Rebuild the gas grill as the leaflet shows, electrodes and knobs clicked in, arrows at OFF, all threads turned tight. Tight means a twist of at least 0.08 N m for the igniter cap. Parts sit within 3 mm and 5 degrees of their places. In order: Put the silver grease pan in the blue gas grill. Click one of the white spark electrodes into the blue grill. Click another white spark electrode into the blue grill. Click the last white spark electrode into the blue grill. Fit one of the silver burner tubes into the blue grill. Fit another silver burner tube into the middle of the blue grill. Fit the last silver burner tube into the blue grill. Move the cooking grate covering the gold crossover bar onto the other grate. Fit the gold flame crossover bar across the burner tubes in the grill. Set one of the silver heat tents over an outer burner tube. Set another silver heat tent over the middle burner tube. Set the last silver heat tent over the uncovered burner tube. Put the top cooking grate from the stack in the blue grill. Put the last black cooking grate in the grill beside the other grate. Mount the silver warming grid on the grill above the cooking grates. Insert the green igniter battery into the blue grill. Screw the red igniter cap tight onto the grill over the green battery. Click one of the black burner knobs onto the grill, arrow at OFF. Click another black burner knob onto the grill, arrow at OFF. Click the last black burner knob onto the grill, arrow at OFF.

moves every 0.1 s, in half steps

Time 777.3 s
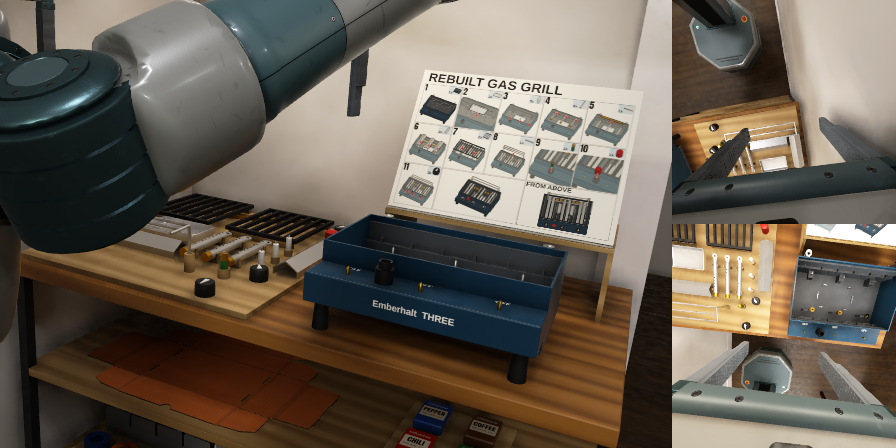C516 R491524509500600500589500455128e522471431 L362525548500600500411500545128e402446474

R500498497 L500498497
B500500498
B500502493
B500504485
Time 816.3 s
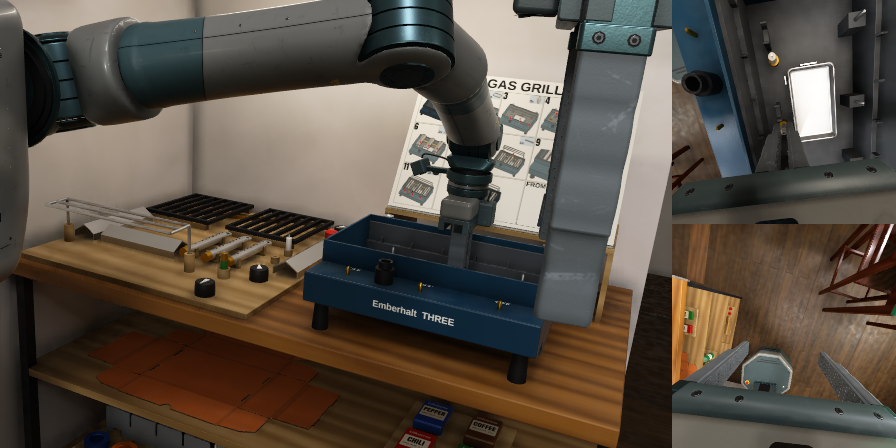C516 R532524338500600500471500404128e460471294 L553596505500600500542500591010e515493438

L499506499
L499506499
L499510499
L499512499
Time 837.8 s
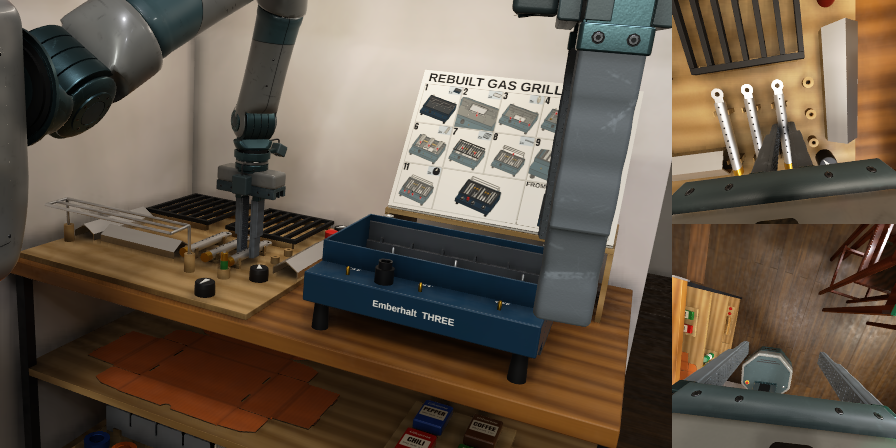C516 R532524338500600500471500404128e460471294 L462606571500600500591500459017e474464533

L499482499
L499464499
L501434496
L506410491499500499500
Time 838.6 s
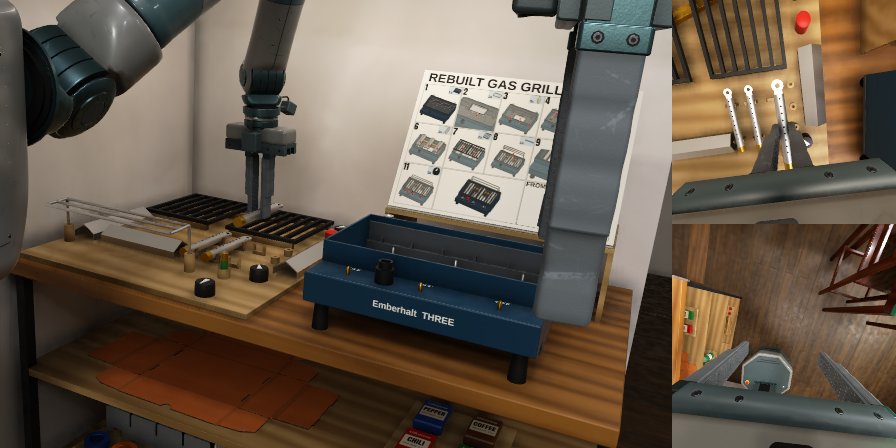C516 R532524338500600500471500404128e460471294 L469583567503600500591497459017e479450515

L593432440497500494500
L603452433497502494500
L609470430496502493500
L610482429496500493500
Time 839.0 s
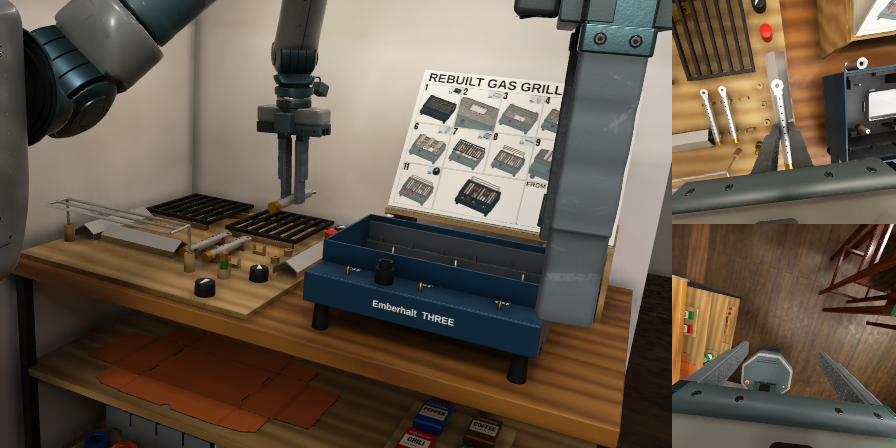C516 R532524338500600500471500404128e460471294 L486573556505600498591494458017e486446498

L613490429496500493500
L613494429497500494500
L613498429497500494500
L610504429497500494500
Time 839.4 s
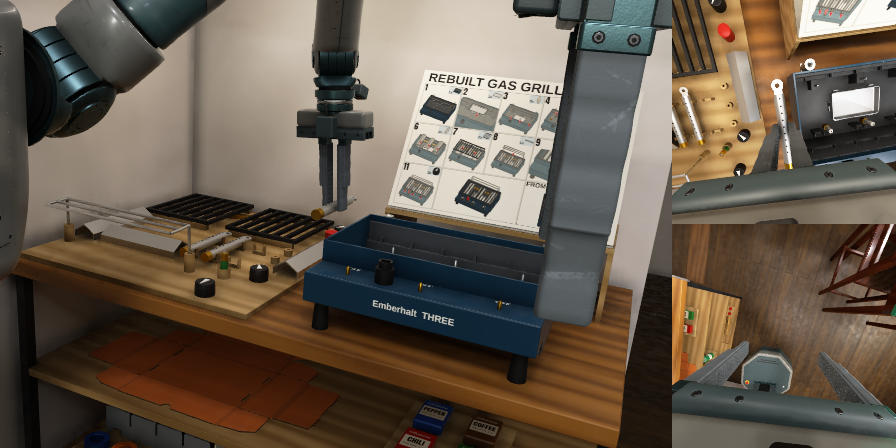C516 R532524338500600500471500404128e460471294 L506572544508600496591491458017e493448484

L601520434497500494500
L587540443497500494500
L562556460499500493500e528536497
L535564476e521534518
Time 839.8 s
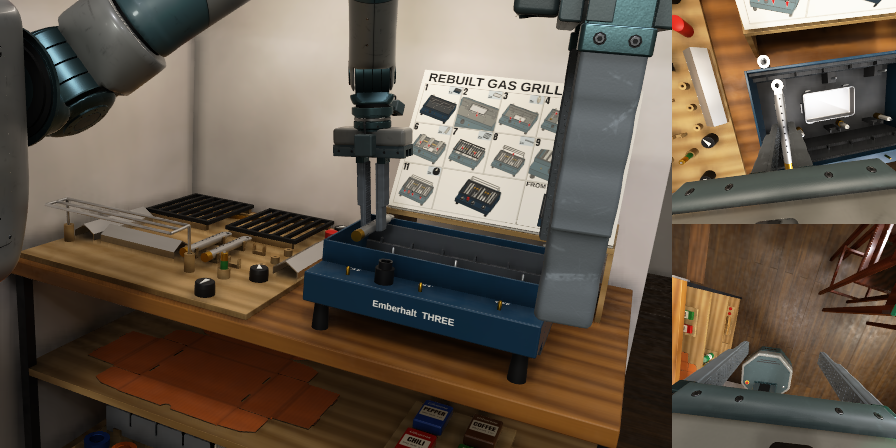C516 R532524338500600500471500404128e460471294 L522578533510599495590488459017e499453477

L513554490e516528524
L503538497
L499520499
hold
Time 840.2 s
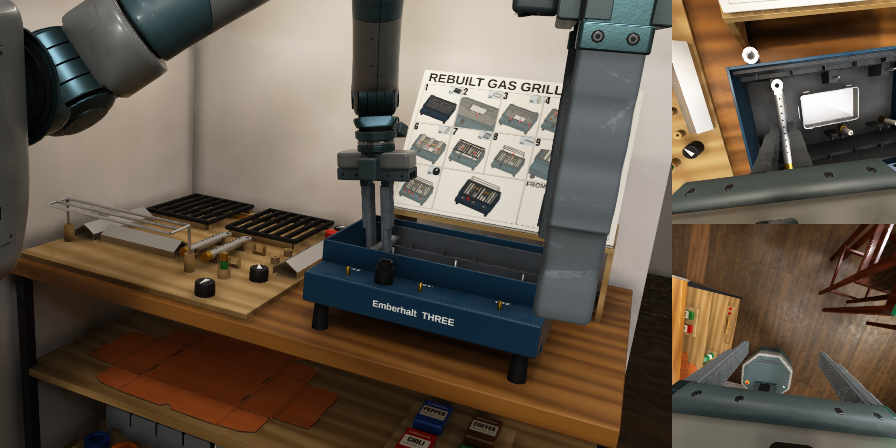C516 R532524339500600500471500404128e460471294 L524587532512599494590487459017e501457481

hold
hold
hold
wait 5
L496500499
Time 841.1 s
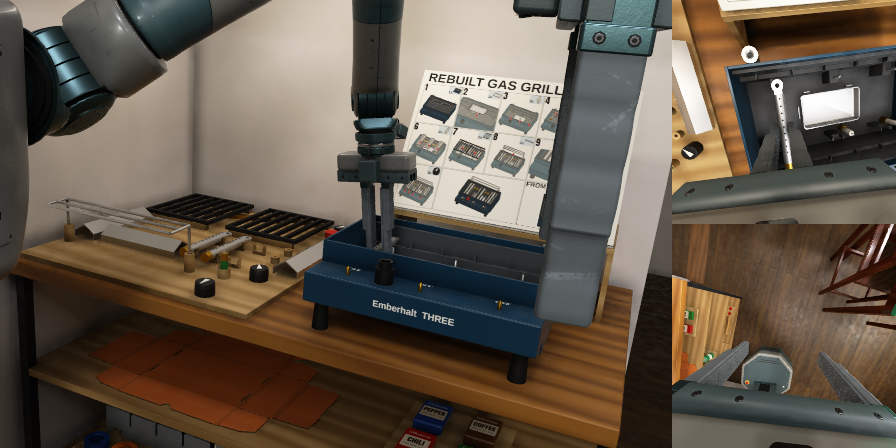C516 R532524338500600500471500404128e460471294 L524587532512599495590487459017e501457481

L496504499499500501500
L496508499
L497510500
L497510500
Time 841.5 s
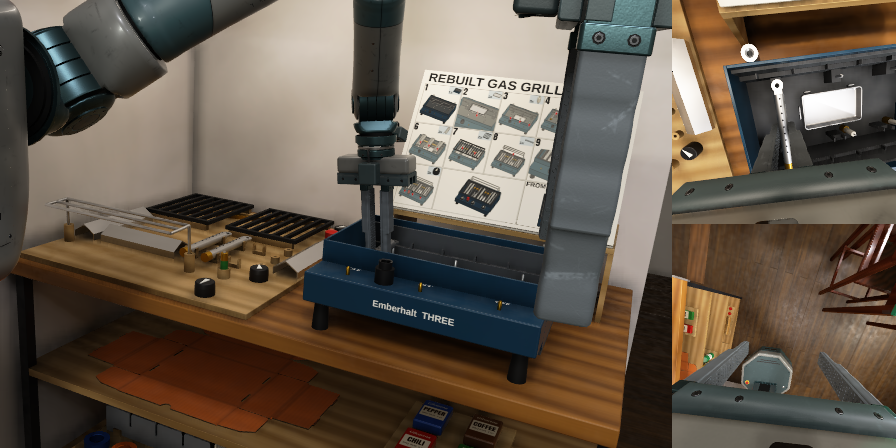C516 R532524338500600500471500404128e460471294 L524589532511599494590487459017e501458482

L497510500
L497510497
L497510497
L499510499
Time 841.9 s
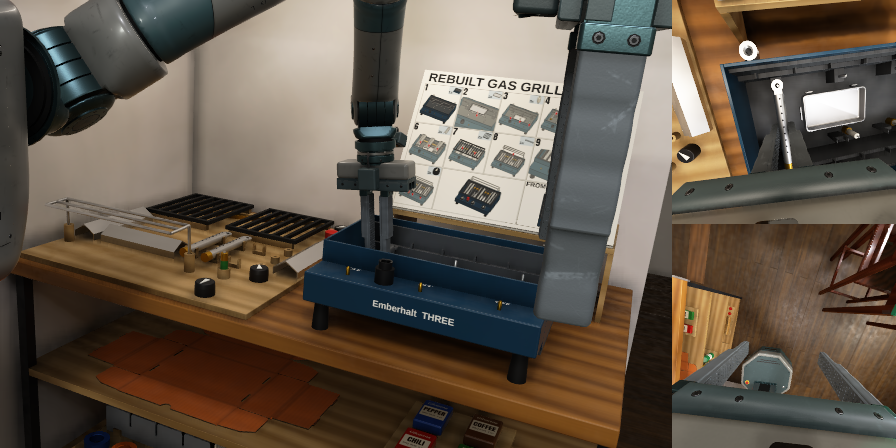C516 R532524338500600500471500404128e460471294 L524591532511599494590487459017e502460483

L497510500
L497510500
L497510500
L499510499
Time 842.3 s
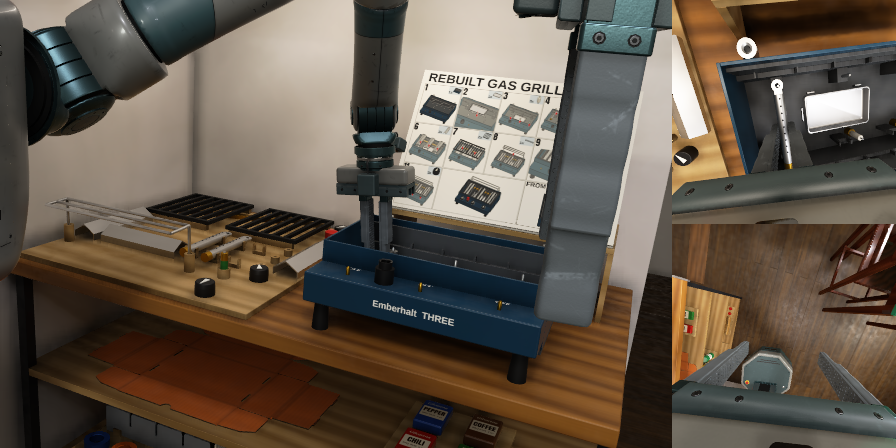C516 R532524338500600500471500404128e460471294 L524593532511599494590487459017e503461484

L497512497
L497508497
hold
hold
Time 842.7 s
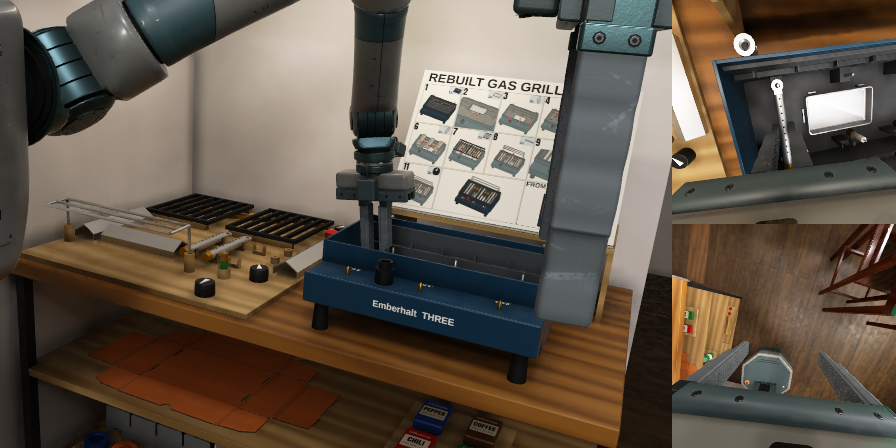C516 R532524338500600500471500404128e460471294 L524595532512599494590487459017e503462485

hold
hold
L497500500500500500510
L497500500500500500509
hold
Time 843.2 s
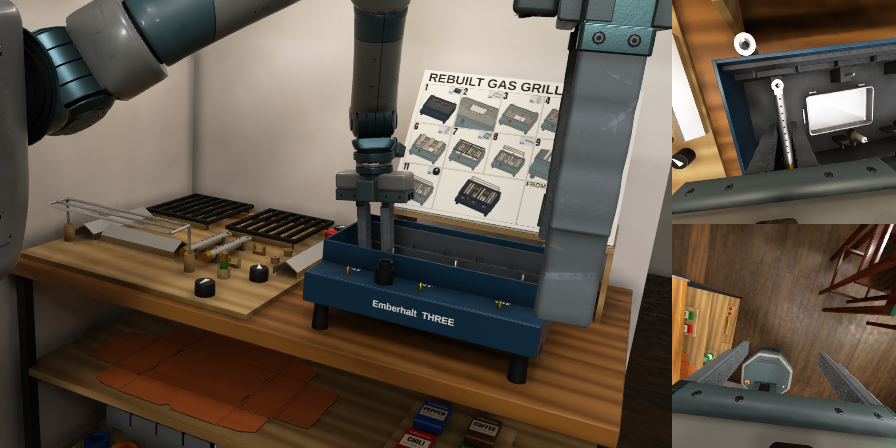C516 R532524338500600500471500404128e460471294 L524596532512599494590487459026e503462485

hold
L496490499
L496478499
L494468500
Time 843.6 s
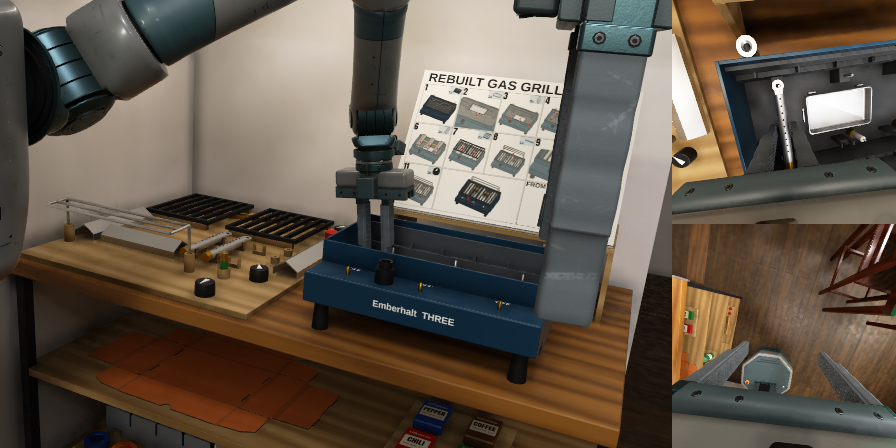C516 R532524338500600500471500404128e460471294 L524594532512599494590487459026e503461484

L494464500
L494462500
L494460500
L496452499
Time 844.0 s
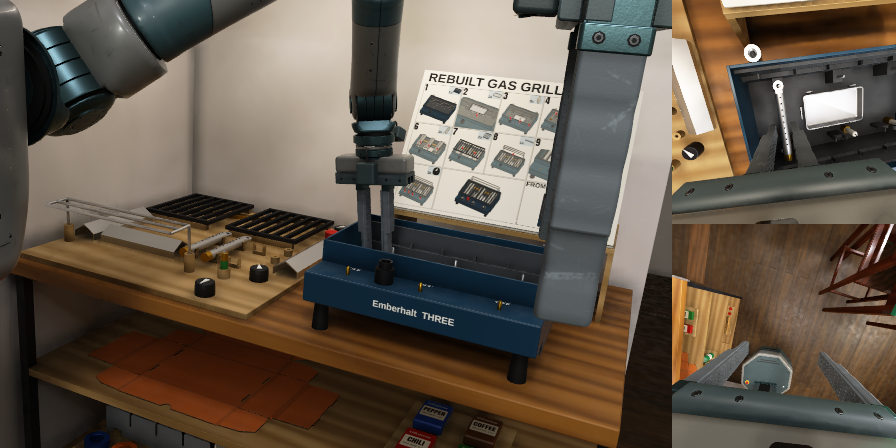C516 R532524338500600500471500404128e460471294 L523587533512599494590487459026e501458482

L494436500
L479422510500500503500
L452416526
L421430543501500504500
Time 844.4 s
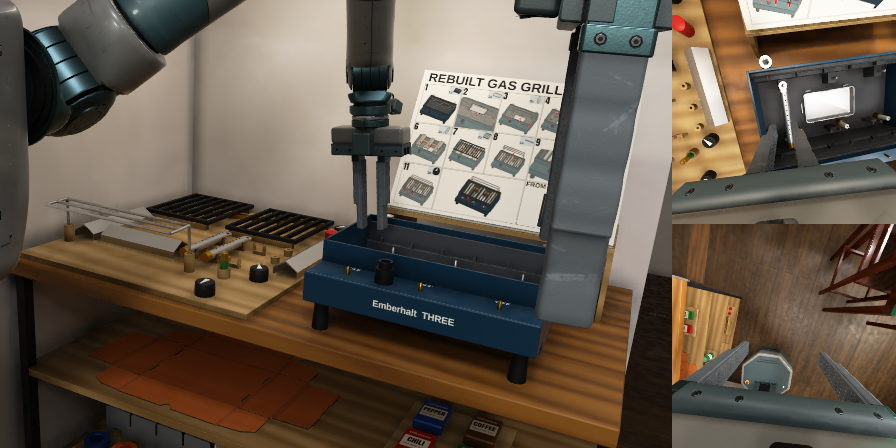C516 R532525338500600500471500404128e460471294 L519575535511599495590488459026e497452478

L400456556
L387480563501500504500e464476554
L383492567503500506500e464484565
L382496566503500506506
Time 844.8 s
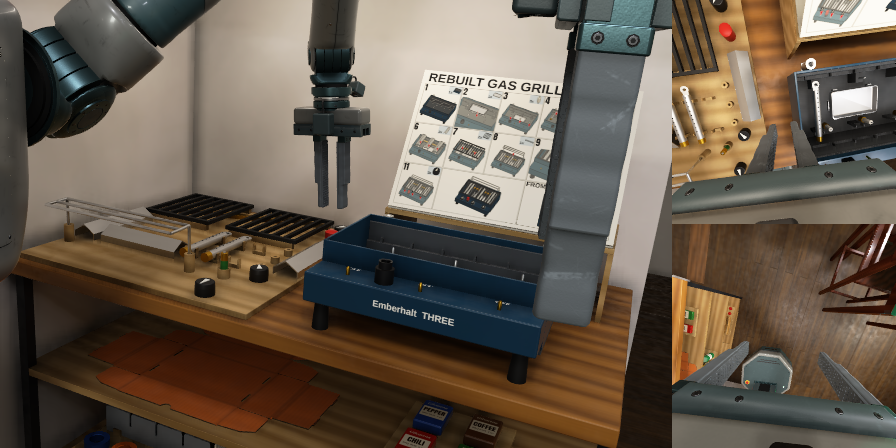C516 R532524338500600500471500404128e460471294 L500571547509600496591490459026e490446487

L382498566503500506500
L380498564503500506500
L382498566503500506500
L382500566503500506500
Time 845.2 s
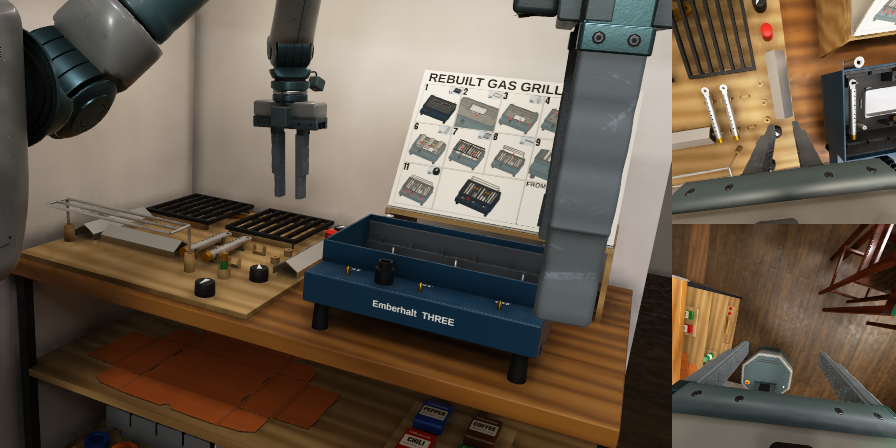C516 R532524338500600500471500404128e460471294 L480571559506600497591493458032e483444500

L382504566504500507500
L383516564504500507500
L389532561503500506500
L401554554503500506500
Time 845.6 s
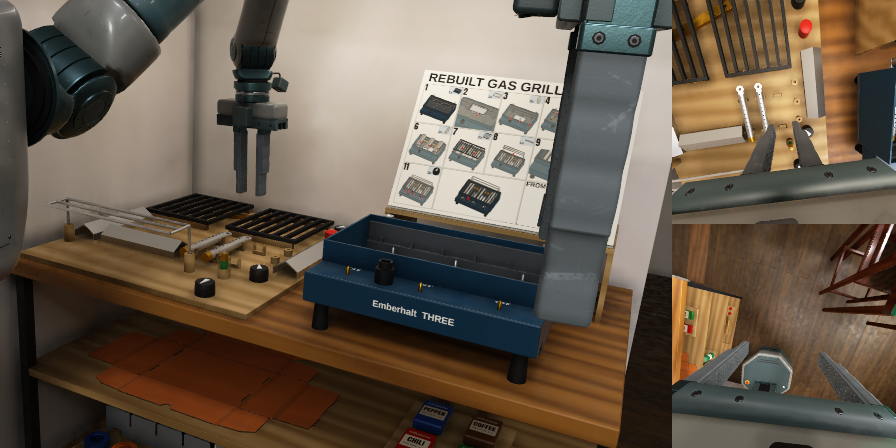C516 R532524338500600500471500404128e460471294 L460575570503600498591497458032e475445513

L418576543503500506500
L442586530
L465584516501500504500
L482568507
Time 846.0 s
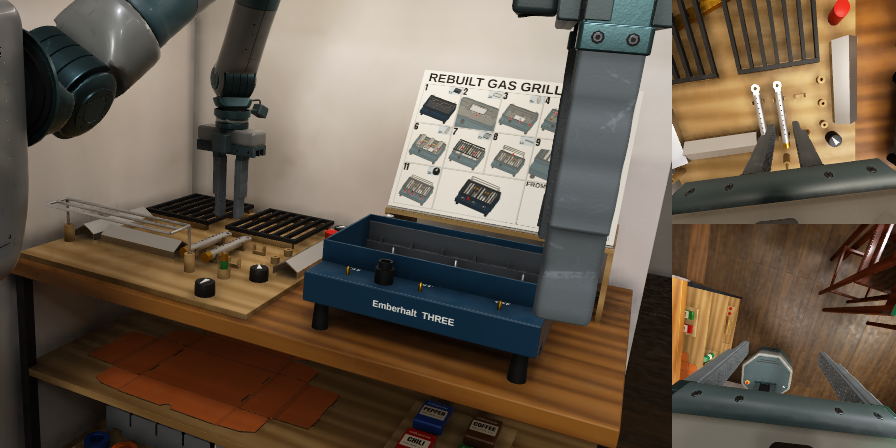C516 R532524338500600500471500404128e460471294 L451590575500600499591499458032e470453528

L492550500
L496530499
hold
L499504499
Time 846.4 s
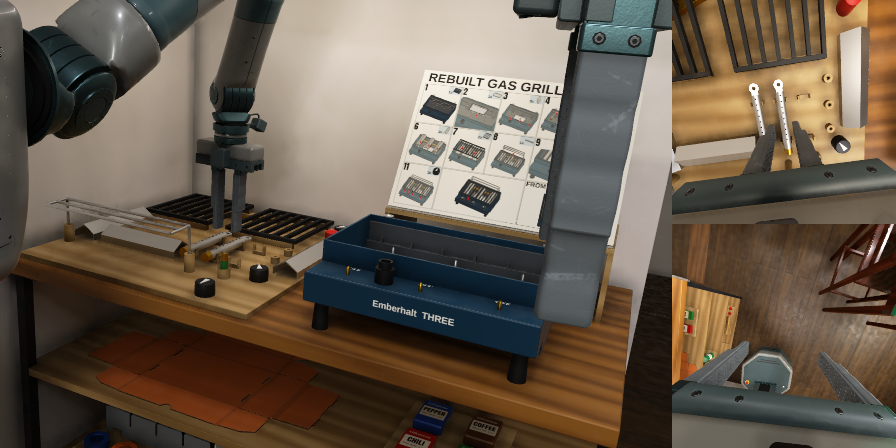C516 R532524338500600500471500404128e460471294 L451595576500600499591500458032e469457532

hold
L499498499
hold
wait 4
L499514501503498500500
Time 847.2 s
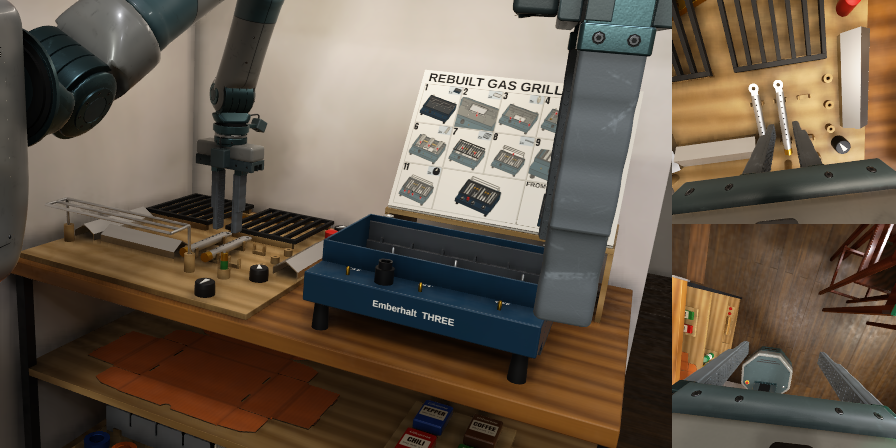C516 R532524338500600500471500404128e460471294 L451595576500600499591500458032e469457532

L499530501
L499544501
L499546501
L497540500
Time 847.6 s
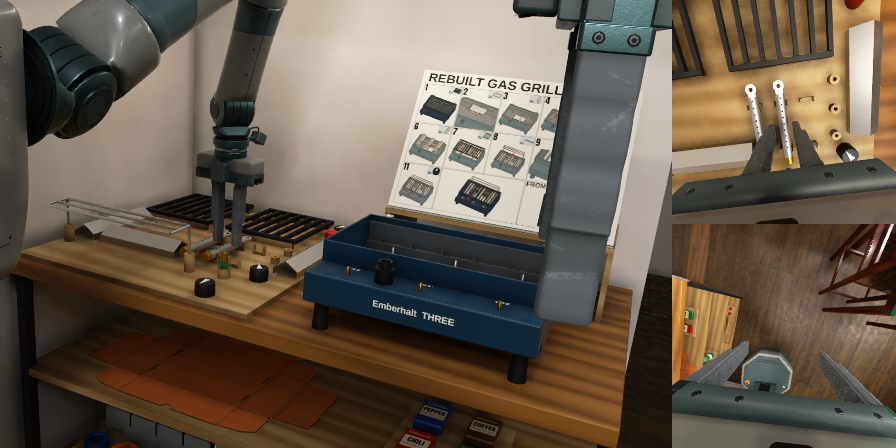C516 R532524338500600500471500404128e460471294 L451603576500600500591500459032e467461536

L499530499
L499516499
hold
L497500497
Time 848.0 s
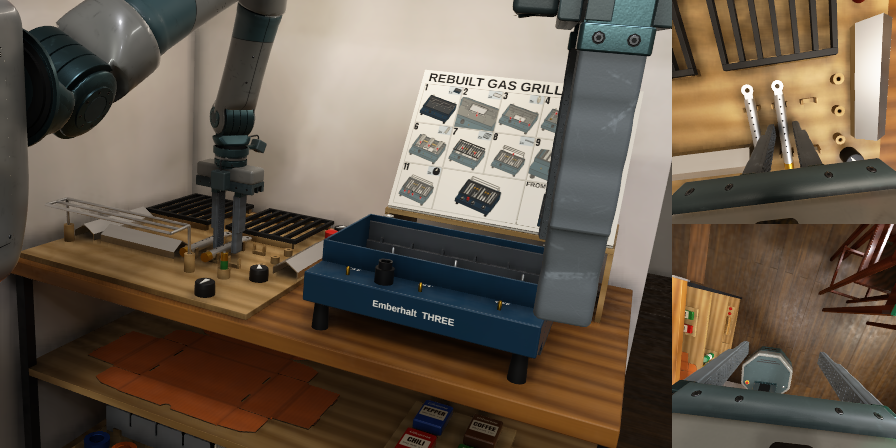C516 R532524338500600500471500404128e460471294 L451606576500600500591500459032e466463539

L497498497500500500468
hold
L499498499
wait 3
L499482499
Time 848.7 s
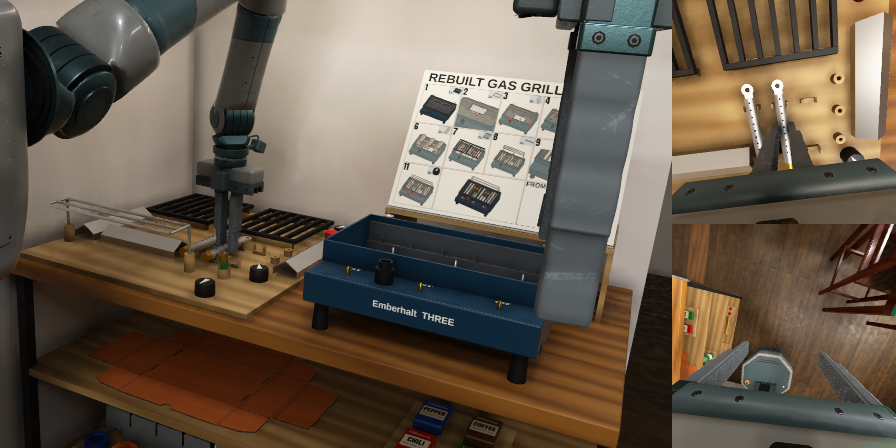C516 R532524338500600500471500404128e460471294 L451606576500600500591501459017e466464539

L499462499
L503430497500500497500
L508404491
L527386481
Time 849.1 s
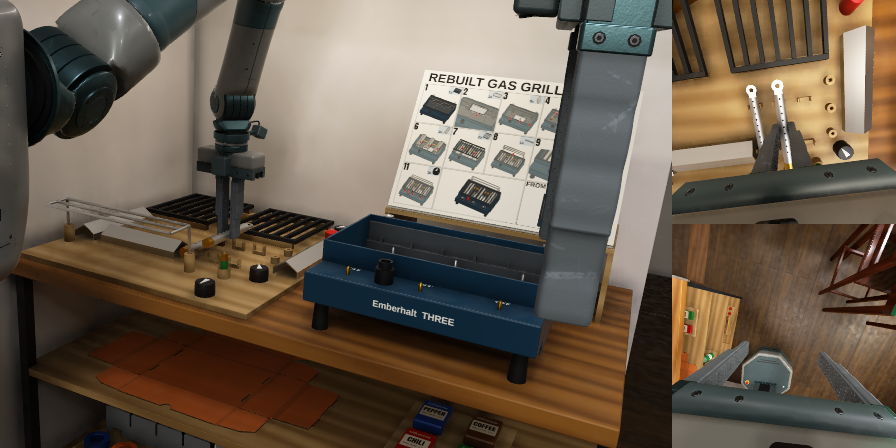C516 R532524338500600500471500404128e460471294 L452596576501600501591500459017e468457533

L544382470499500499500
L569394459497500497500
L587414449
L604438440496502496500
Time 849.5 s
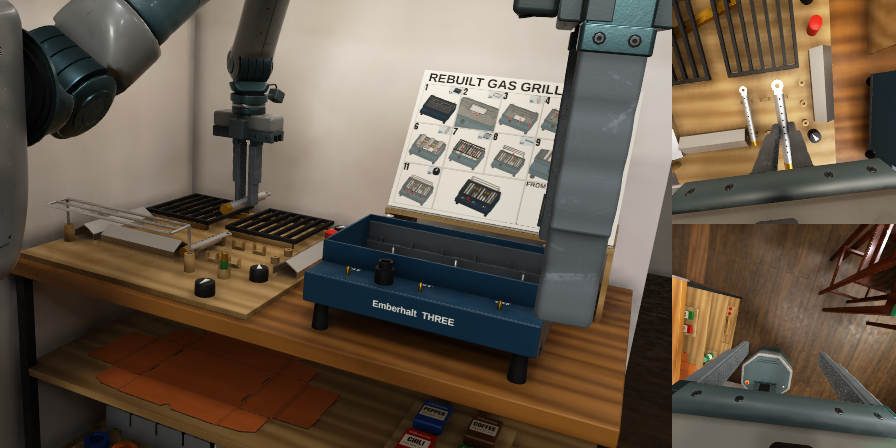C516 R532524338500600500471500404128e460471294 L463578569502600500591498459017e476447515

L611456436497502494500
L617472433
L618484432497500494500
L620492430497500494500
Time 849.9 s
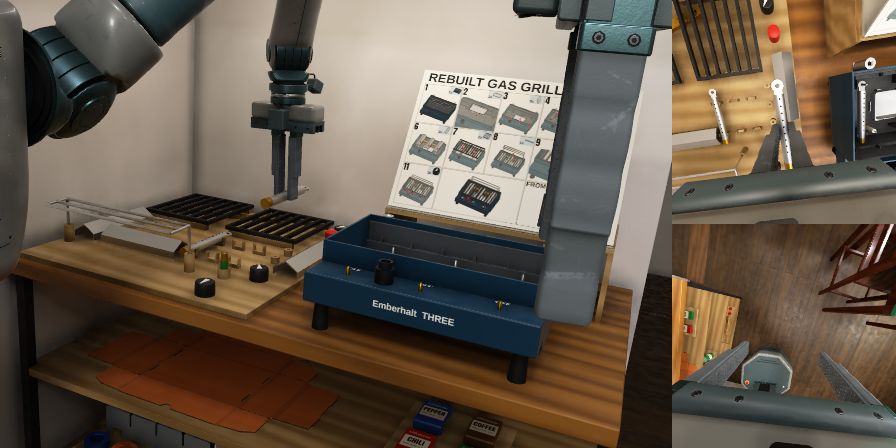C516 R532524338500600500471500404128e460471294 L483572558504600499591496458017e485445499

L621496429497500494500
L621496432497500494500
L620496430497500494500
L621496432e536520429
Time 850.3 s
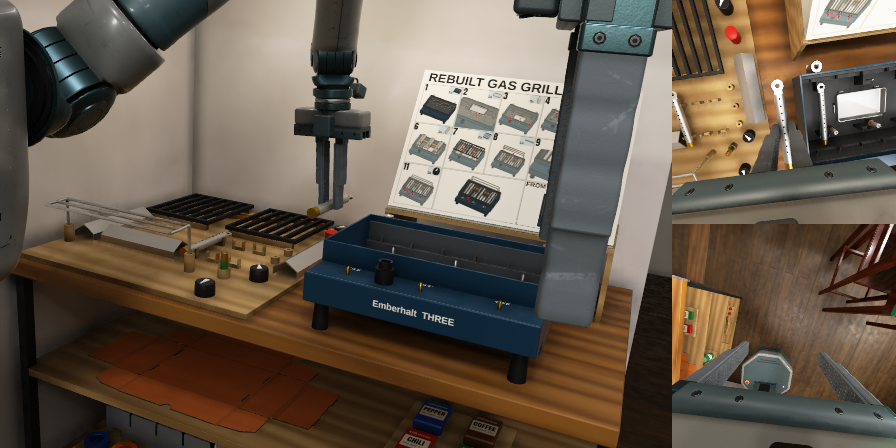C516 R532524338500600500471500404128e460471294 L504572546506600497591493459017e493448485

L620496430497500494500e535524431
L621496432e535528433
L620496430499502493500e535532433
L621498429e534536438
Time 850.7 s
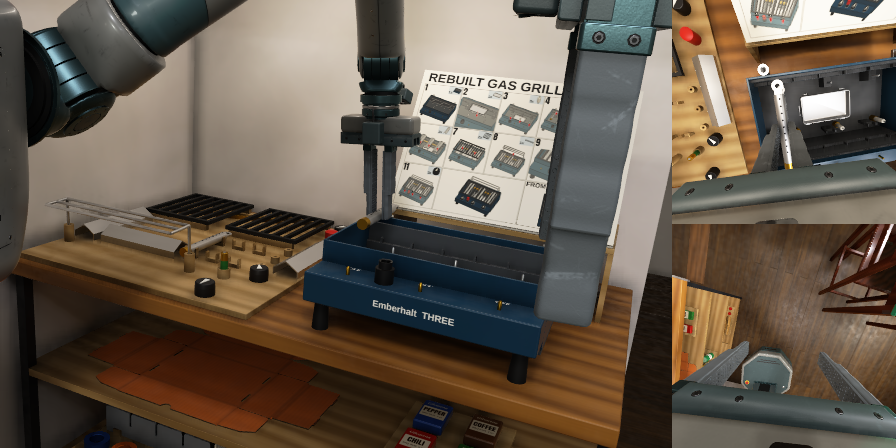C516 R532524338500600500471500404128e460471294 L525572534508600496591491459017e499453473

L620502430497500494500
L611518436
L599536443499500496500
L572556459499500496500
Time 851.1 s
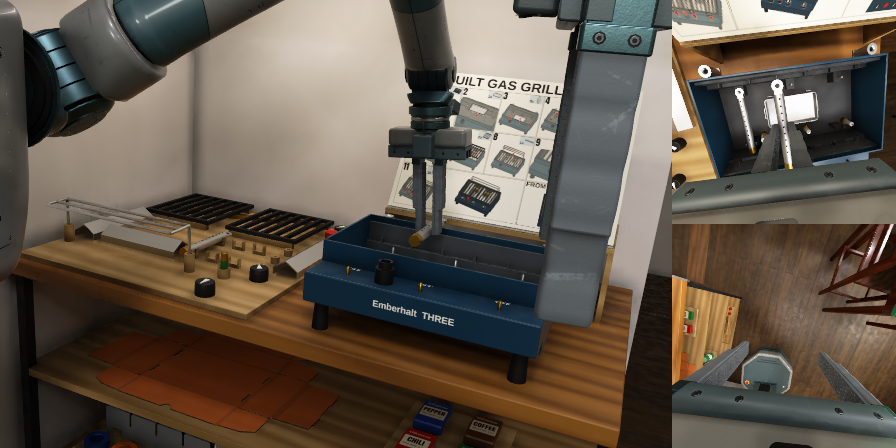C516 R532524338500600500471500404128e460471294 L545575523510599495590489458017e505461464

L544564476
L517558489499500496500
L503542497
L497522500
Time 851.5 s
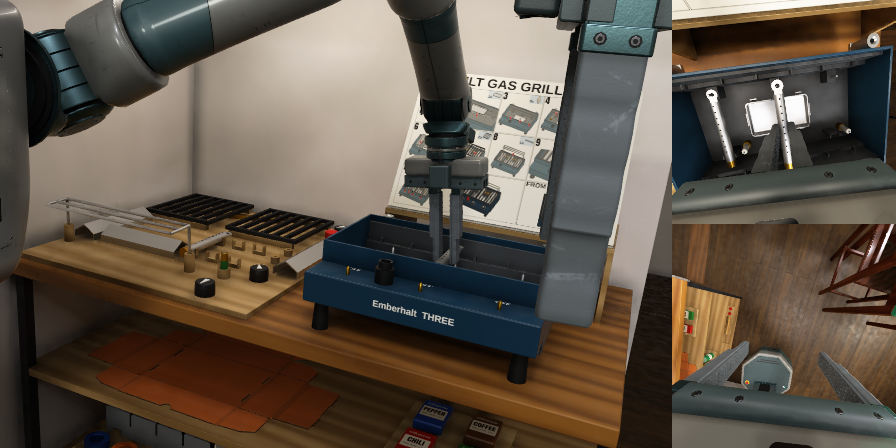C516 R532524338500600500471500404128e460471294 L551585519511599495590487459017e509467464

hold
hold
hold
hold
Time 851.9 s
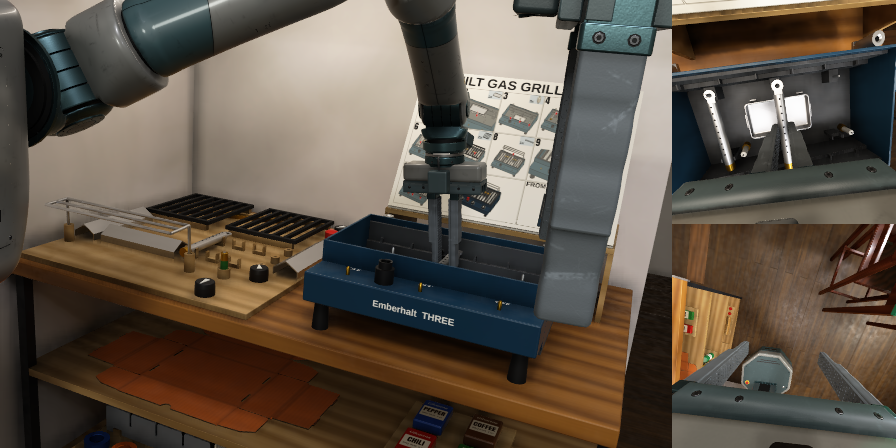C516 R532524338500600500471500404128e460471294 L551587519512599495590487459017e509468465

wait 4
L497498500
L497504500501498501500
L497508500
L499510499
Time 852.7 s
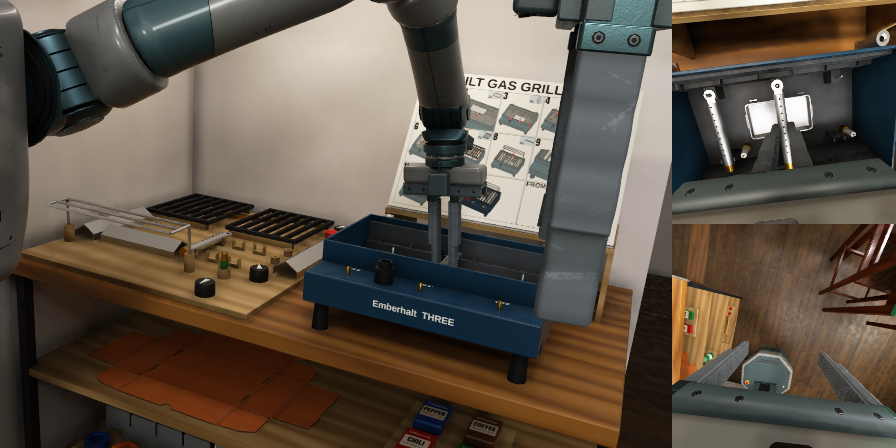C516 R532524338500600500471500404128e460471294 L551588520511599495590488459017e509469464

L499510499
L497510500
L497510500
L497510500
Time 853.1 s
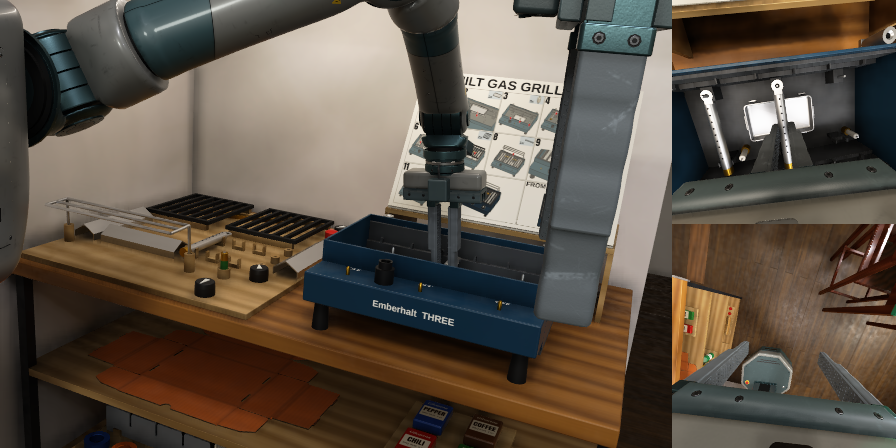C516 R532524338500600500471500404128e460471294 L551590520511599495590488459017e510471465

L497510500
L496510499
L497510497
L497510497
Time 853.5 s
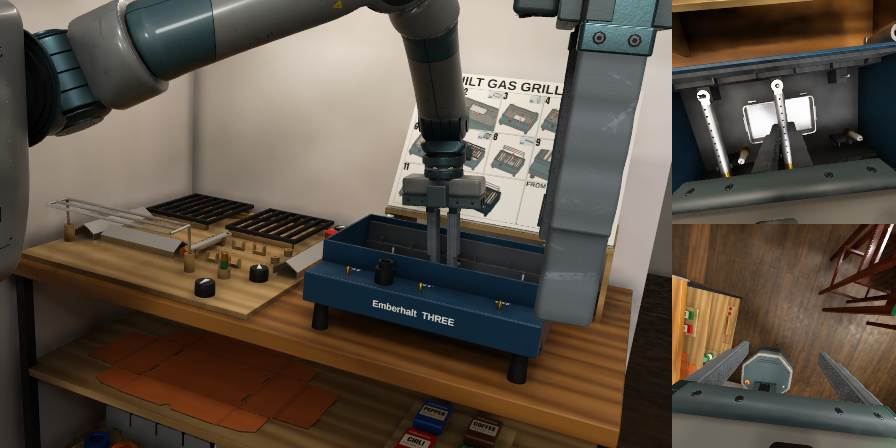C516 R532524338500600500471500404128e460471294 L551593520511599495591488459017e511472465

L499512499
L497512500
L497508500
hold
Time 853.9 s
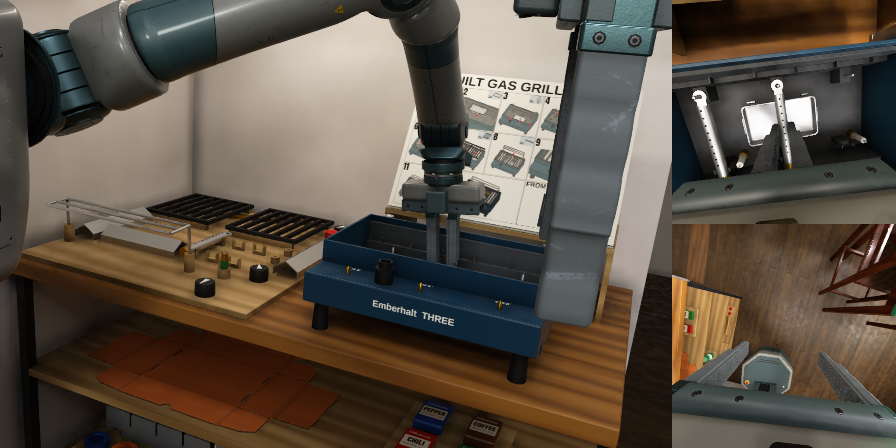C516 R532524338500600500471500404128e460471294 L551595520511599495591488459017e511474466

hold
L499500499500500500510
L499500499500500500509
hold
hold
